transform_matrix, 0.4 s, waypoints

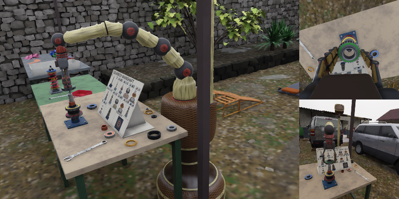R 759 -200 254, -1 0 -100, -20 -98 0, 81. Base. Camera 985 1333 670, -42 -84 -35, -88 48 -7
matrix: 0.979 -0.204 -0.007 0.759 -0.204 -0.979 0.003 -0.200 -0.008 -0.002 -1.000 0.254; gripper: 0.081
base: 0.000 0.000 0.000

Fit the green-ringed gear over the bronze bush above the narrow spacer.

matrix: 0.979 -0.204 -0.008 0.758 -0.204 -0.979 0.004 -0.200 -0.009 -0.002 -1.000 0.205; gripper: 0.072
